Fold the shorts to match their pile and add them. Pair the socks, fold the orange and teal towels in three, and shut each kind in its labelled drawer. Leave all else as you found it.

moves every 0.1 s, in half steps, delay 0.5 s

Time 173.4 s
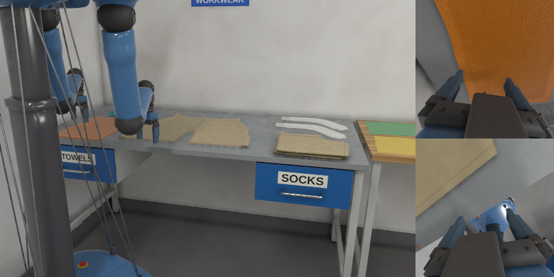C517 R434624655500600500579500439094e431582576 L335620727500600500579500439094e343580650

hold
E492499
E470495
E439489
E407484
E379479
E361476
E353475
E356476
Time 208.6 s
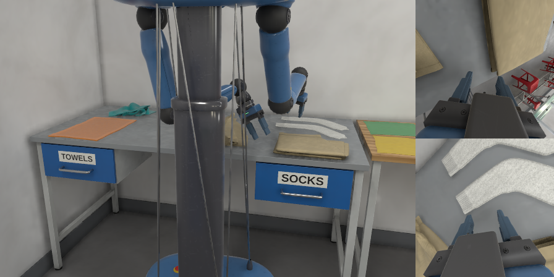C517 R613610718505590543580522444055e574574623 L560615638544587477568451445055e464582617

hold
hold
R485498500499492498500 L485496514502504499500
R471498500499484498504 L472496533504508499500
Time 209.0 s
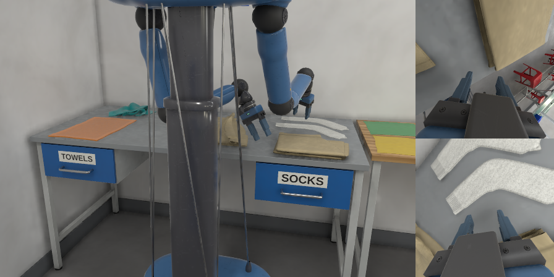C517 R618610711508590542577522440055e574574619 L560615634543587475565451442055e464582619

R458500499498476499500 L460494551506510500500
R449500497497470497507 L453494561508512500500
R446498498499468496500 L449494564510514499500
R444498499499468496500 L449494562510514499500
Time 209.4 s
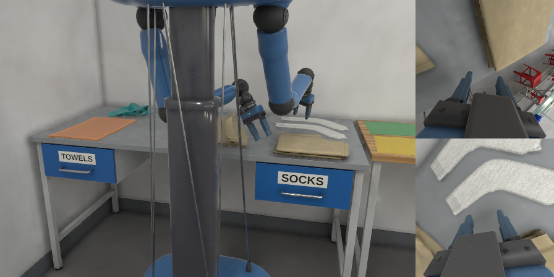C517 R618610711508590542577522440055e574574619 L561615634543587475565451442055e464582619

R446498498497468497500 L451494561510514499500
R446500498497468497505 L452496559510514499500
R448500500497468497500 L454496558510514499500
R446500498497468497503 L455496556511514501497
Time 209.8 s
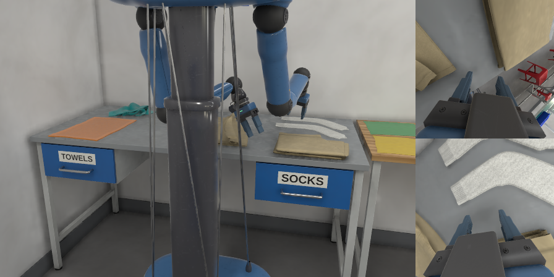C517 R609610711502591542587519454062e572575618 L552614645542588475560453435055e461583620

R446498498499468496500 L455496554511514501500
R448498498499468498503 L457496554508514500500
R448500498498468499500 L459496553508514500497
R448500500497468497503 L458498551510514499500
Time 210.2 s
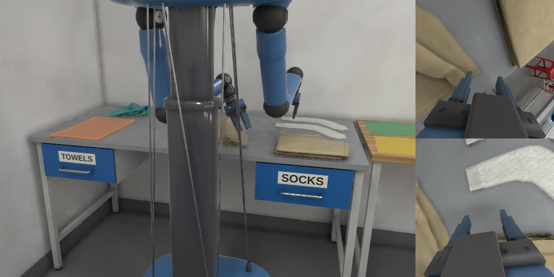C517 R597610711495591540596516477067e569576617 L541613658540589477551458425055e460583621

R448500500497468497500 L460498549510514499500
R449498497497468497500 L461498548511514501500
R449498497497468497500 L463498546511514501500
R449500497499468496505 L462498544508514500500
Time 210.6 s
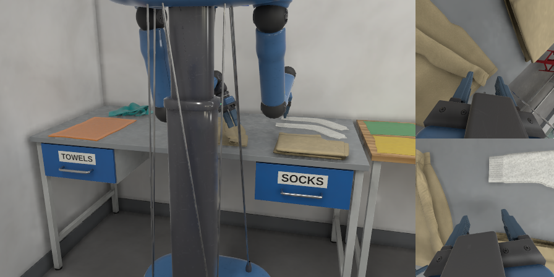C517 R586609710489592537599513498073e566577617 L532612669538590479544463418052e460582624

R449500497499468496500 L464498543508514500500
R449500497497470497503 L466500543510514499500
R450498499497470497500 L466500541510514499500
R450500499497468497503 L465500539510514499500
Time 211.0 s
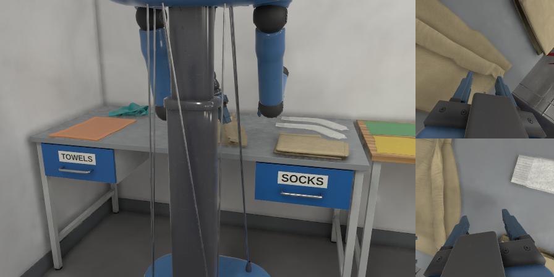C517 R573610710482593530596510525076e563577618 L522611682536591482533469411052e460582628

R451500497497468497500 L469500538510514499500
R451500497497468497503 L470500535510514499500
R452500499499468496500 L470498535508514500500
R451500497499468498503 L470498535508514500500
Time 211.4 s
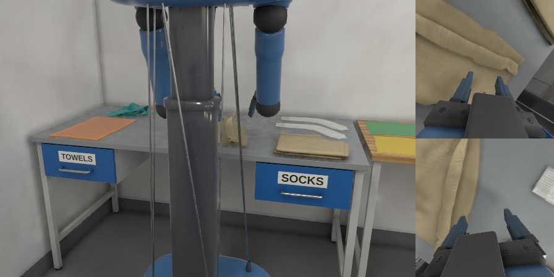C517 R562610710478595524588508548084e561576620 L514611692535592484522475406052e460581633

R451500497498468499500 L471500531510514499500
R452500499497468497500 L473502528511514501500
R452500499499468496500 L475502530509514502500
R452504499501468498500 L476504527508514500500
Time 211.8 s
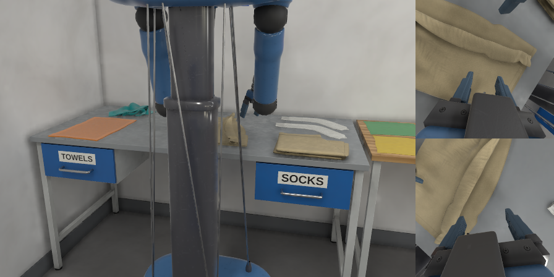C517 R551610709476596516573507568090e558575623 L507611700534593487511482402052e459580636

R452512501504468499500 L476512525506514500500
R454518500504468501500 L477520523506514500500
R454526500504468501500 L479528522506516500500
R454530500504470499500 L479534520506516500500
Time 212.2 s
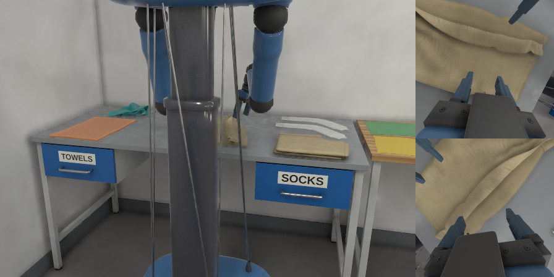C517 R540610709475596509555507584093e554573626 L500611707533594490500489401052e458579640

R454534500504470499500 L481536520507516502500
R456534500504470501500 L482536517507514502500
R465526499504476501500 L487528512504510501500
R477516500504484499500 L492518508502508501500
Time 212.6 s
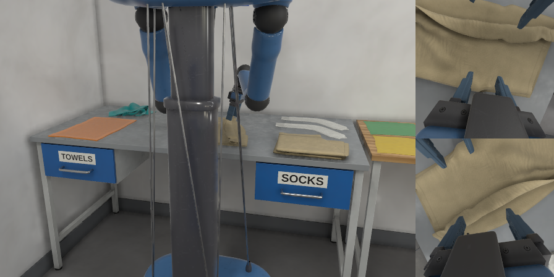C517 R530612709474597504532504595093e551572628 L495614713532594491489494401052e458578643

R489508499502492499500 L497508505
L500502500500500500497
L499500498500500500508
R500498500500500500500
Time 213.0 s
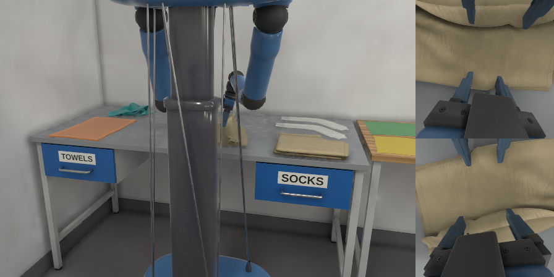C517 R521619709474597501512502599093e547571630 L491621717531595491478498402052e457577645

hold
hold
hold
hold
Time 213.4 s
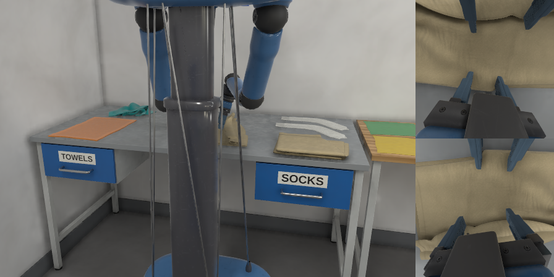C517 R516622709474597501501500600093e546571630 L490625719530595491474500404052e457577646

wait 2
L500506500
L499518498
L499522496501498498500
L501516496
L501508498500500500500
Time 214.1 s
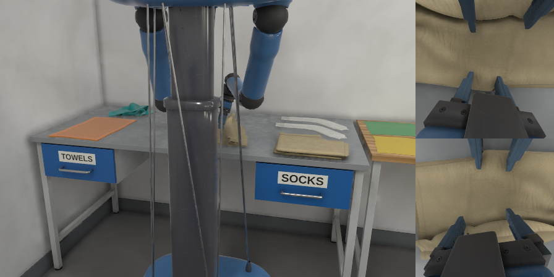C517 R516622709474597500501500600093e546571630 L490625719530595491473500404050e457577646

L502506499
L502508499
hold
hold
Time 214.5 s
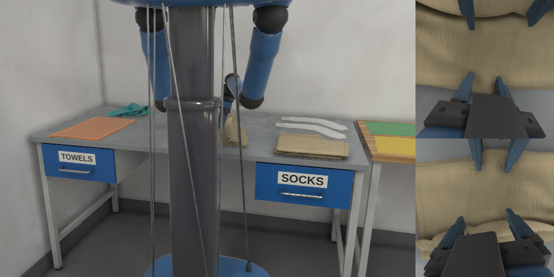C517 R516622709474597500501500600093e546571630 L489628719530595492474500404050e456578645

L502508499
hold
hold
hold
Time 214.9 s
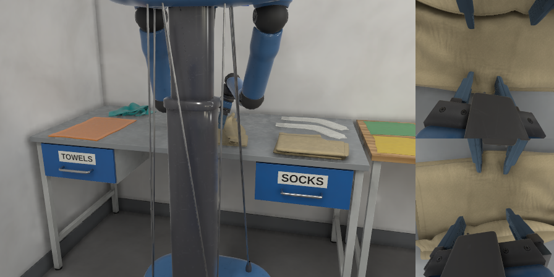C517 R516622709474597501501500600093e546571630 L490629718530595492474500403050e456578645

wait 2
R500508500
R498516501
R498524501
R497528503
R497524503
R499516502
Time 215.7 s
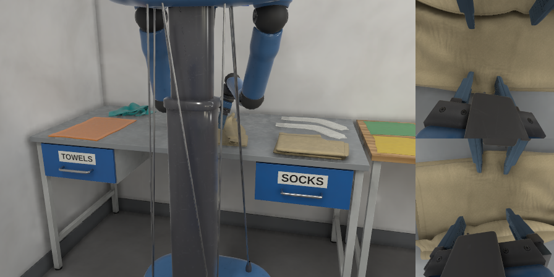C517 R516622709474597501501500600093e546571630 L490629718530595492474500403050e456578645

R508508500498500501500
R518502499
R529502500
R535502499
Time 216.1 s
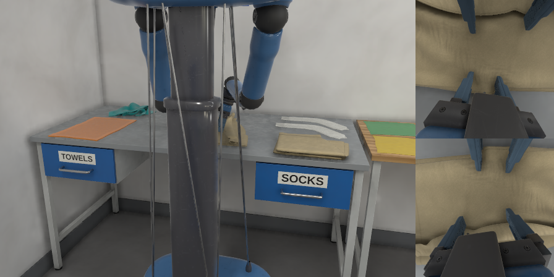C517 R516627709474597500501500600093e545571630 L490629718530595492474500403050e456578645

R537502500
R537502500500500500500
R537502500
R537502500
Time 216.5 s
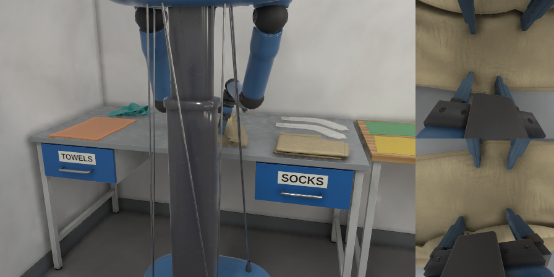C517 R517629709474597500501500600093e546571630 L490629718530595492474500403050e456578645

R537502500
R537502500
R537502500
R537502500
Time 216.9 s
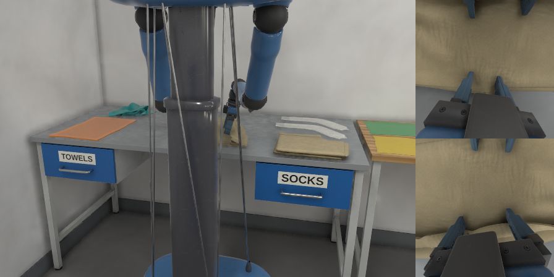C517 R524629709474597500501500600093e549572629 L490629718530595492474501403050e456578645

R537502500
R537502498
R539502498
R539504499 L501510498
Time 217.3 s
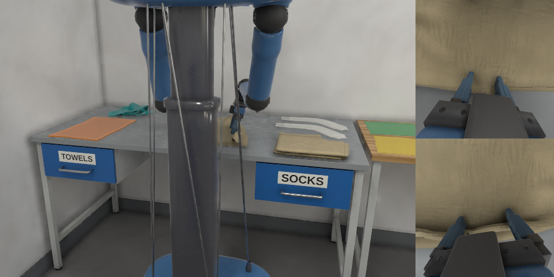C517 R533629708474596500501500600093e552572629 L490629718530595492474501403050e456578645

R539504499
R537502500
R527500501
R517500502
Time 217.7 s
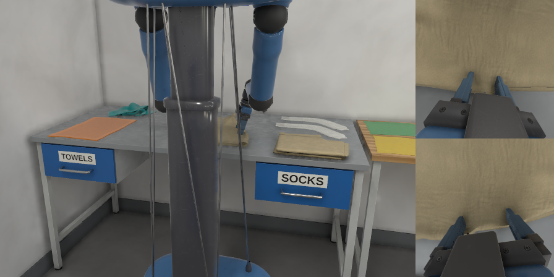C517 R541629708474596500501500600093e555572628 L490629718530595492474501404050e456578645

R509500502
hold
hold
hold
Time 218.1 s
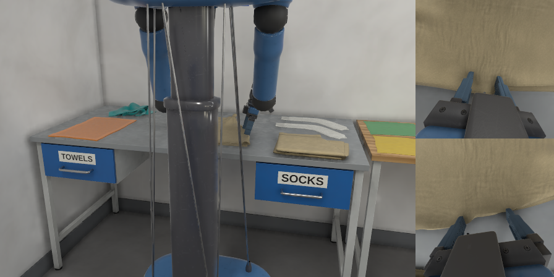C517 R550629707474596500501500600093e558572628 L490629718530595492474501404050e456578645

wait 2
R501502504
hold
R501500502
hold
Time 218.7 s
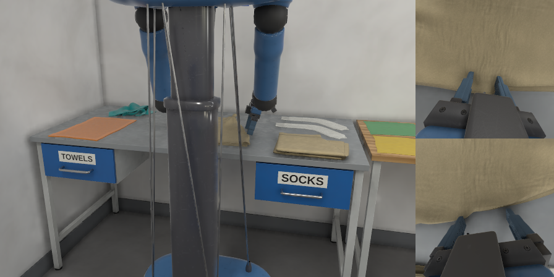C517 R552629708474597500501500600093e559572628 L490629718530595492474501403050e456578645

hold
R496486499500504500492
R490474494500510500476
R477478492500516500500
R465488493500520500463
R457496495500522500500
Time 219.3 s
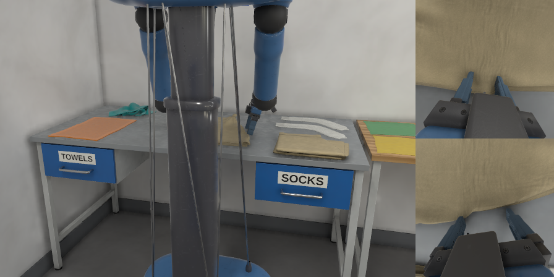C517 R552629708474597500501500600093e559572629 L490629718530595492474501403050e456578645

R456504498500520500500
R469514500
R486522502
R494516502
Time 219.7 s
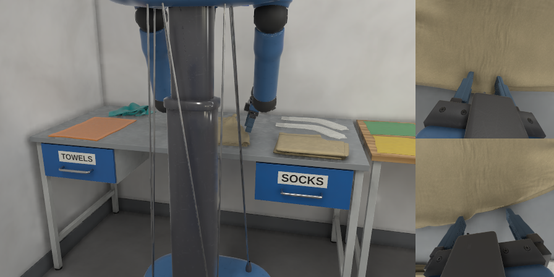C517 R550625707474597502508500600093e558573626 L490629718530595492474501403050e456578645

R498506501500502500500 L501508498
hold
hold
hold
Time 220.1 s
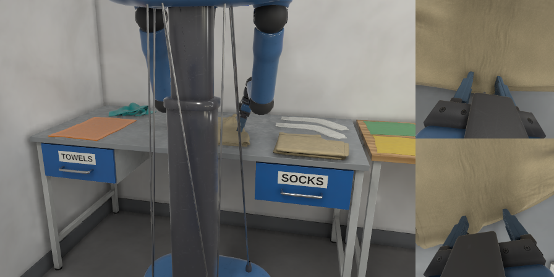C517 R542625706475597506521500598079e555575623 L490629718530595492474501403050e456578645

R501504502
R499508502 L501510498
R498508501
R498508501
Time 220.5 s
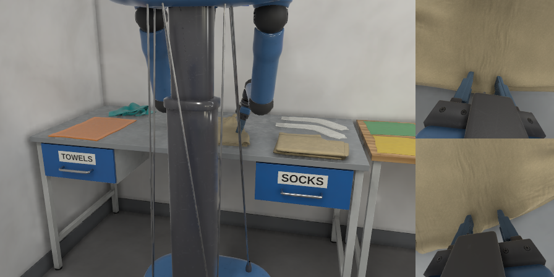C517 R540628706475597506522500598056e554575623 L490629718530595492474501403050e456578645

R498508501
R498508501500500500493 L501510498498500501495
hold
hold
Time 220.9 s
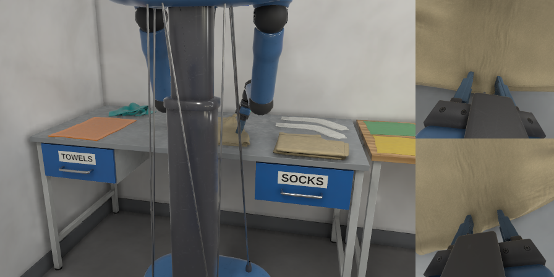C517 R540629706475597506522500598056e554575623 L490629718530595492474501403050e456578645

R498508501501500502504
hold
hold
R500508500500500500494 L502512499500500500495
hold
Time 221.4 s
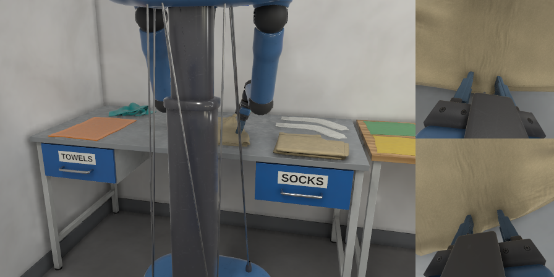C517 R540629706475597506522500598054e554575623 L490629718530595493474501403050e457578645

L499510498498500499500
hold
R501508502498500501494 L499512498498500501494
hold
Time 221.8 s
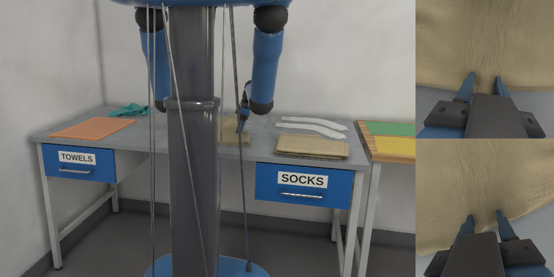C517 R540629706475597506522499598050e554575623 L490629718530595493474501403040e457578645

R500508500500500500494 L501512498498500501495
hold
R500510500500500500494 L499510498498500501494
hold
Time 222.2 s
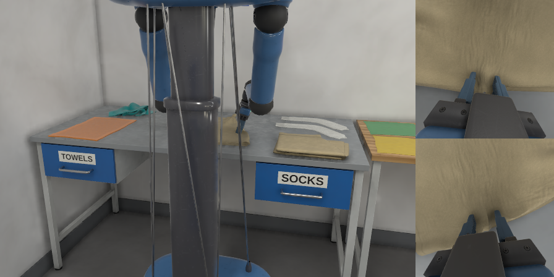C517 R540629706475597506522500598039e554575623 L490629718531595493474501403035e456578645

R500510500500500500494 L500512500498500501494
hold
R500510500498500499493 L499512498498500501494
hold
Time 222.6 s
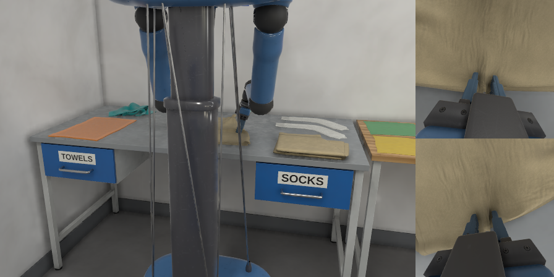C517 R540629706474596506522500598028e554575623 L490629718530595493474501403026e457578645

R500510500498500501494 L499512498498500501494
hold
R499510498500500500494 L499512498498500501494
R499510498500500500494 L499512498498500501494
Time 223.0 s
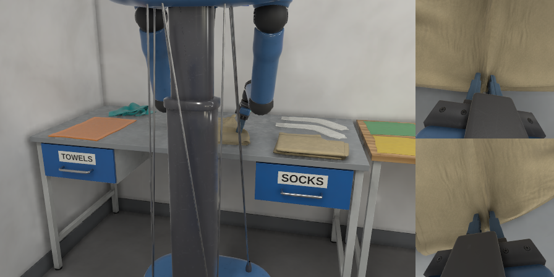C517 R540629706475596506522499598016e554575623 L490629718530595493474501403015e457578645

R499510498498500501495
R500510500498500501495
R502510499498500501495
hold
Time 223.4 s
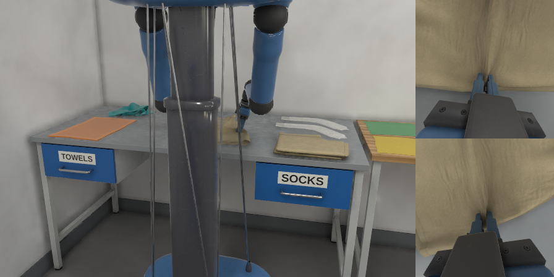C517 R540629706475597506522500598011e554575623 L490629718530595493474501403007e457578645

hold
hold
hold
R500496500501500498500 L499498498502502499500
R501480502505500495500 L500484500504502501500
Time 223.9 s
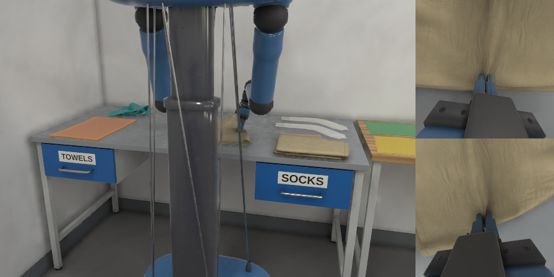C517 R540629706474596506522499598010e554575623 L490629718530595493474501403006e457578645

R501462504507500494500 L501464504508500500490
R501448502511500495500 L501448504513500501500
R500442500512502492500 L501442502513500501500
R501442502510502493500 L501440502513500501500
R501444504511500495500 L501442504513500501500
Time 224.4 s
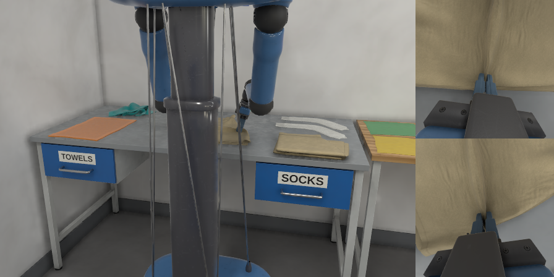C517 R540628706475596507522499598010e554575622 L490629718530595493474502404006e456578644

R502444506511500495500 L502444506513500501500
R502444506510502493500 L502444506513500501500
R501444504510502493500 L501446504512500499500
R499456502509500495500 L501458502510500499500
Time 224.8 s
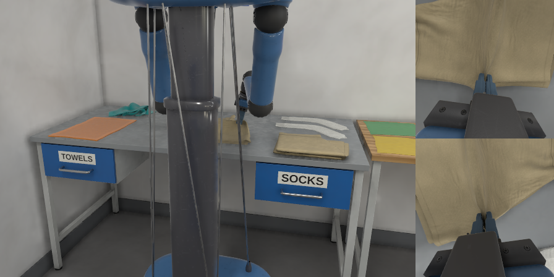C517 R540616707480597516522489597009e553577620 L491617719530595502474510404005e456579642

R500470500505500496500 L499470502506500500500
R500484500 L501484502
R501496502502500499500
L500500500502502499500
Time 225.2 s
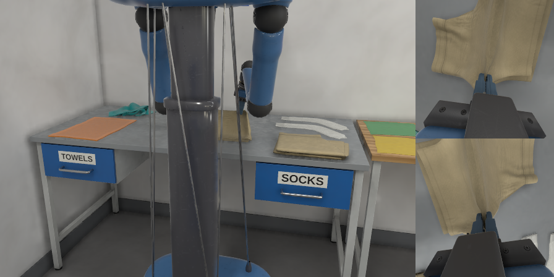C517 R540604708485596524522480595009e553577619 L491604720530595512474520405005e457579641

hold
hold
hold
hold
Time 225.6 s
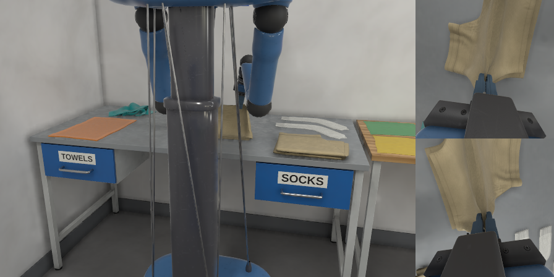C517 R540598708487595527522476595009e552576620 L491599721530594515474523406005e457579642

R501500498
hold
hold
hold
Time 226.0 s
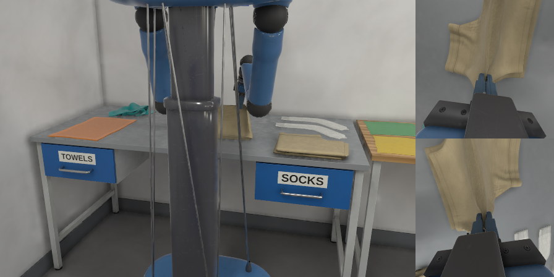C517 R540599708487595528522475594009e552576620 L491599721530594515473524407005e457579642

R501478502503502497500 L501480504504498501500
R504456507507502496500 L502458508509498502500
R509440510510502497500 L506438513513498501500
R512430513513504496500 L511428516516498500500
R514426515515504494500 L515426517517498502500
R517430516515502494500 L517428518517498502500
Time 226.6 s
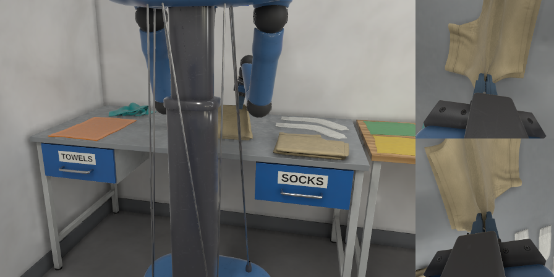C517 R541598708487595528522475594009e552577619 L491599721530594516474524407005e457579642

R519436517513502494500 L519434517516498500500
R522440519513504494500 L522440519518498499500
R526448518513504494500 L524448520516498500500
R528452517513502496500 L528452519515500500500
